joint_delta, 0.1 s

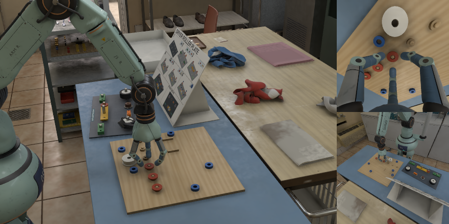R joints 10 35 112 2 29 -31, 452 -78 904, 0 1 -100, 94 33 0, 42, tips 0 -29 147, 25 15 147, -25 15 147. Torso joints 321. Base. Camera 260 -1212 1685, 20 86 -47, 97 -25 -4

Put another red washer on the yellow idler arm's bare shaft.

R500501500500499495501t500501500i500500500m499500500 B500500500
